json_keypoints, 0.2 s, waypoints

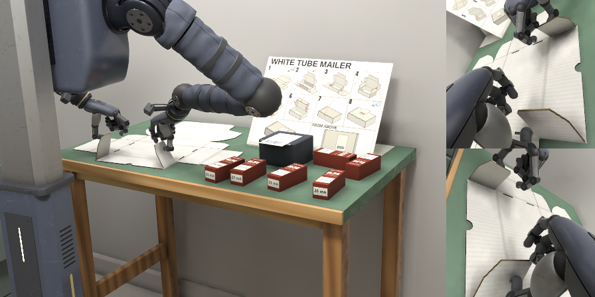R 401 -10 845, 9 15 -98, 48 86 18, 28, tips 16 17 107, 16 76 107, 6 44 74, -10 40 66, -21 39 59. L 409 171 855, 8 -14 -99, -48 86 -16, 29, tips 17 -16 107, 16 -77 108, 6 -44 75, -10 -40 66, -22 -39 60. Base. Camera -1080 -984 1355, 85 44 -28, 45 -89 -4
{"right": {"points": [389.5, -27.6, 963.0, 389.1, -30.1, 840.7, 412.0, 11.0, 849.1], "thumb": [15.8, 17.0, 106.5], "index": [16.2, 76.0, 107.2], "middle": [6.3, 43.5, 74.3], "ring": [-9.8, 39.8, 65.8], "little": [-21.4, 39.2, 59.4]}, "left": {"points": [399.2, 187.8, 973.6, 397.7, 192.0, 851.3, 421.0, 149.7, 859.3], "thumb": [17.1, -16.1, 107.1], "index": [16.3, -76.7, 107.9], "middle": [6.0, -43.5, 74.6], "ring": [-9.7, -39.9, 66.3], "little": [-21.5, -39.2, 59.6]}, "base": [0.0, 0.0, 0.000]}

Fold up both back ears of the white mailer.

{"right": {"points": [404.1, -62.0, 972.9, 403.4, -64.6, 850.5, 426.5, -23.1, 859.0], "thumb": [15.7, 16.6, 106.9], "index": [16.0, 76.1, 107.2], "middle": [6.3, 43.7, 73.9], "ring": [-9.9, 39.9, 65.0], "little": [-21.1, 39.3, 59.5]}, "left": {"points": [439.6, 216.0, 973.2, 438.4, 218.4, 850.9, 462.3, 177.3, 859.3], "thumb": [16.6, -17.3, 107.1], "index": [16.3, -76.8, 107.9], "ring": [-9.7, -39.9, 66.4], "little": [-21.2, -39.1, 58.7]}}
